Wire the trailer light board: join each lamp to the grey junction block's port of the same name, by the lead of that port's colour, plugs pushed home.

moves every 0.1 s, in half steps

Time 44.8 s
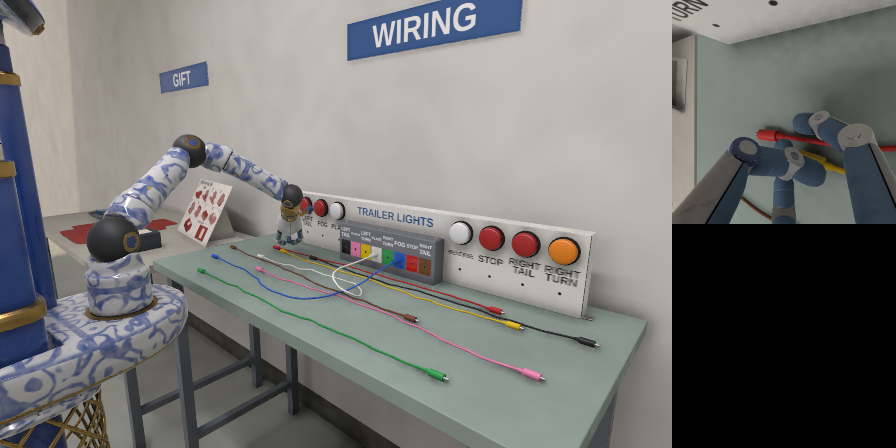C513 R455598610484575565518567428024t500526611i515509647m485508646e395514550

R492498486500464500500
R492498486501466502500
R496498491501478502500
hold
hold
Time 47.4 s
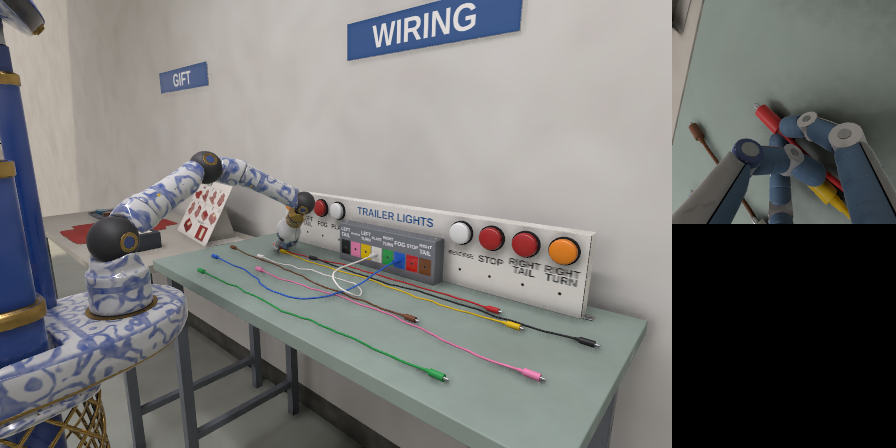C513 R447605614458574552547567442012t500526611i509500642m492500642e404526553

hold
hold
R500476500500504500500
R499450498500510500500e478470494
R499426498498522501500e463452489
R499412498498532501500e451436481
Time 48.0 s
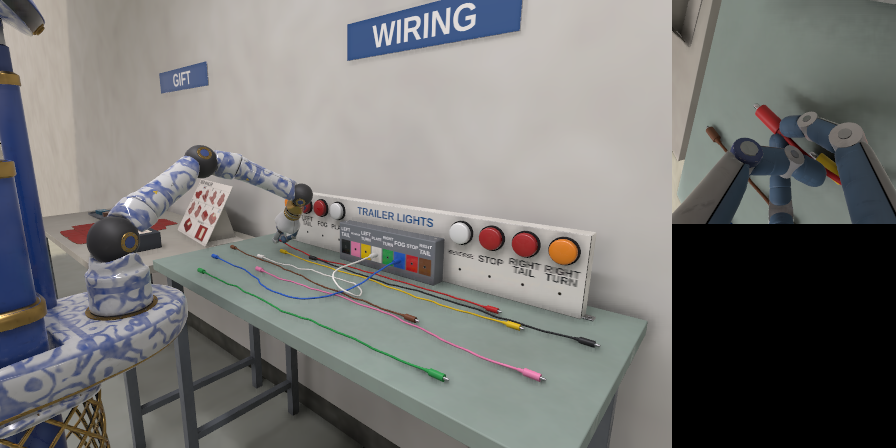C513 R447596614463575555542567438012t500526611i509500642m492500642e400520551

R500406496498536501500
R504410488498538501500
R522428469498538501500
R540450451497538499500
R554478437497538499500e486474477
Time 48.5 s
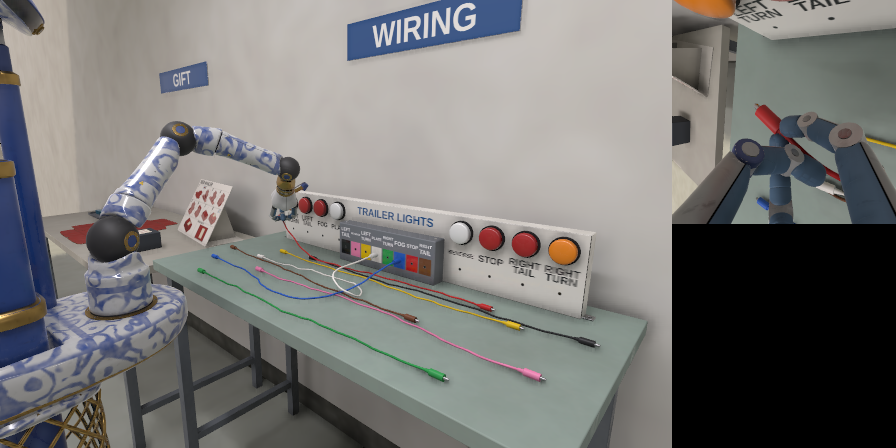C513 R452576608484575564518566427012t500526611i509500642m492500642e389504543

R558498431498538501500e494484485
R560508430498538501500e501488487
R562508429498538501500e504490488
R562510429497540499500e504494490
R562510429497540499500e505496491
